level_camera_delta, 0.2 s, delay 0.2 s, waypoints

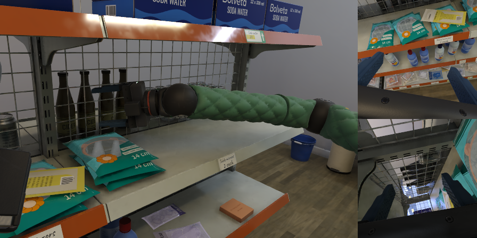R -192 198 689, -98 16 9, 17 99 4, 80. L -149 74 94, -55 59 59, 83 33 45, 110. Camera 370, 2 30 95, 100 -6 0

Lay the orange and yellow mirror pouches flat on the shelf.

R482524525489529479500 L500500499500500500500
